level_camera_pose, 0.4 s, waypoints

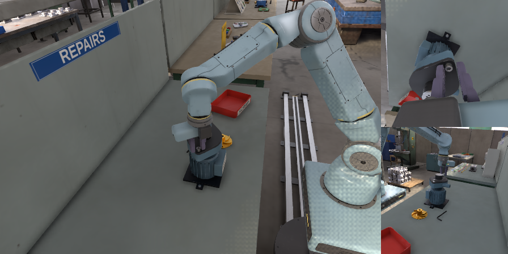R 4 465 516, 0 100 -1, -93 -1 -36, 21. Camera 648, -3 61 79, 100 6 0
R501616379500600499407499464021

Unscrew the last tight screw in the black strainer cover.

R501616378499600499410500543021
